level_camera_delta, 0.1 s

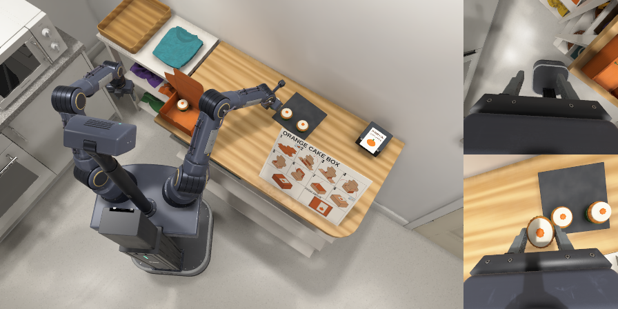R 199 1562 904, 31 90 31, 71 0 -71, 53. L -506 1534 921, 0 100 0, 100 0 -7, 66. Base. Camera 1671, 0 93 38, 100 0 0

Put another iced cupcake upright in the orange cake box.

R444498473500495500498 L500500500500500500500 B500500500
